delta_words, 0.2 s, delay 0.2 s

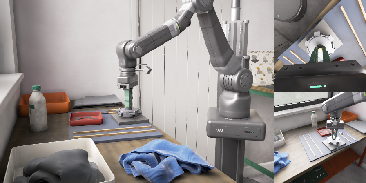R -38 235 1109, 1 100 0, -33 0 -94, 13. Camera 312, 0 16 99, 100 1 0

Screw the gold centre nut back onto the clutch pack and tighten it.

R down 2 away 1 tipaway 1 cw 50 close 13
